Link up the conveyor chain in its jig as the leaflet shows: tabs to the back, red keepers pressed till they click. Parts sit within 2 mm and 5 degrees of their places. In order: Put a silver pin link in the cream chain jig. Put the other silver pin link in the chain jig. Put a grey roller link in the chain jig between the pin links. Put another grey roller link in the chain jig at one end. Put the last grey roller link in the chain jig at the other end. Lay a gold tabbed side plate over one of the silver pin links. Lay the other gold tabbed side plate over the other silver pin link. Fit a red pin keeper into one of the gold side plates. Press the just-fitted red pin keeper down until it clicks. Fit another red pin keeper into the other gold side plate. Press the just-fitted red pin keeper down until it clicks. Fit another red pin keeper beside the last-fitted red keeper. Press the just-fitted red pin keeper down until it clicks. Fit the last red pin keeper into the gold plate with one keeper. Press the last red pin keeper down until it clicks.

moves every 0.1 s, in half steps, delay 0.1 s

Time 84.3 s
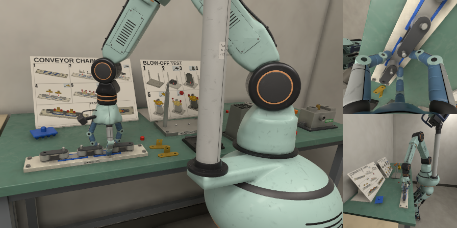C518 R454590431500600500460500592043t500471646i526515646m475515647e505457425

R498454506
R500450503
R500462500
R500480500
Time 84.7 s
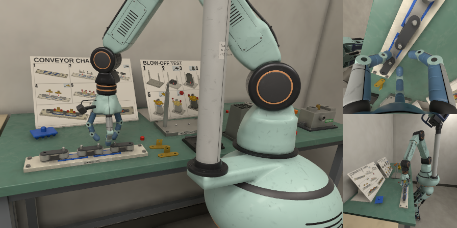C518 R454582433500600500460500592043t500471646i526515646m475514647e510452424

R499494502
hold
R500500500
hold
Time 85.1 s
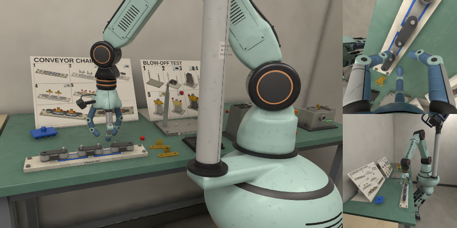C518 R453580433500600500460500592043t500471646i526515646m475514647e511452424

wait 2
R504494511500506500500t500511500i490494500m505497499
R509486524500510500500
R514476541500512500500t500505500i495497500m505497500
R518472549500510500500t500503500i497498500m504498500
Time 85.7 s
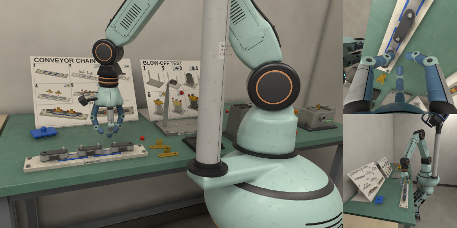C518 R455577438500600500466500594027t500480646i518510647m479512646e514450426

R519478542m504498500
R514484528t500502499i497498499m503499499
R508492513t500507497i491495496m509495496
Rt500502499i497498499m502499499
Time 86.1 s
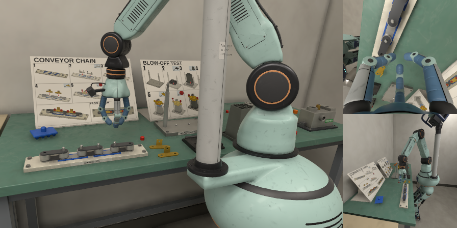C518 R458573444500600500468500595018t500483645i514508645m484509645e518448428

Rt500504499i495497498m506497498
Rt500496502i504502502m497501502
hold
hold
Rm499501501
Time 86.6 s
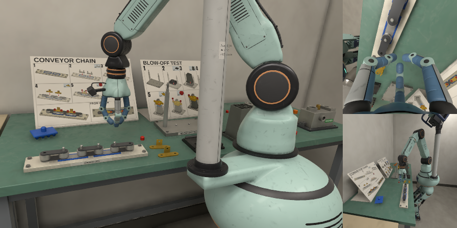C518 R458573444500600500468500595019t500482646i514508646m485508646e518448428

B498496500
B495489500
B492482499
R504498501 B489476499
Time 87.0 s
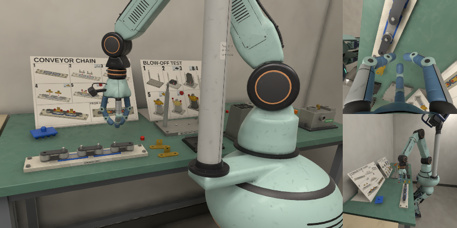C518 R461574444500600500468500595020t500481647i515509646m484509647e522449428

B486471499
B485469499
B485467499
B485468499
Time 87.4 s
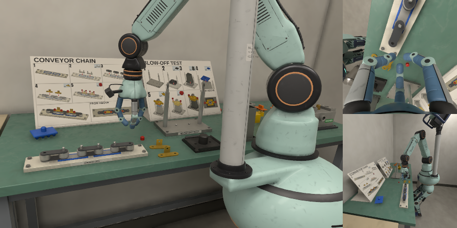C518 R476573444500600500468500595020t500481647i515509646m484509647e537449428

B487471499
B489476499
B491481499
B494488499
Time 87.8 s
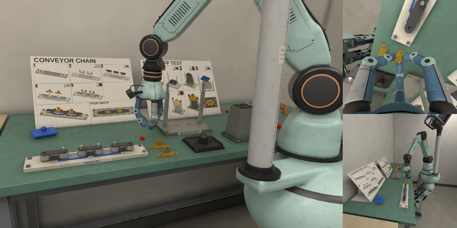C518 R488573444500600500468500595020t500481647i515509646m484509647e547449428

hold
hold
hold
R503512510500502500500 B500499500
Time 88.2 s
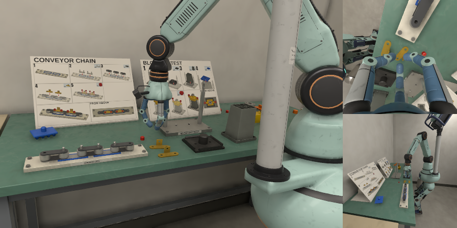C518 R491573444500600500468500595020t500481647i515509646m484509647e550449428

R510522523500504500500
R517534538500510500500
R517544548500518500500
R513538540500518500500
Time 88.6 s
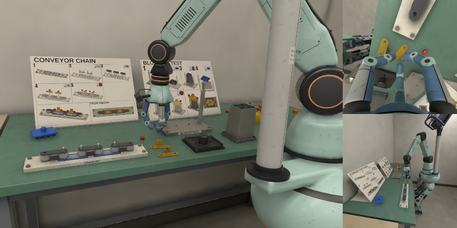C518 R494579450500600500474500596020t500481647i515509646m484509647e548452432

R511524526500514500500
R508512513501508498500
hold
hold
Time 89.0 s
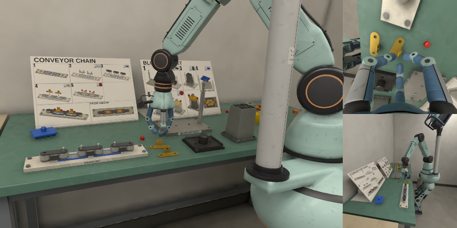C518 R496584455501600500483501598020t500481647i515509646m484509647e547454435

hold
hold
hold
hold
R499510502
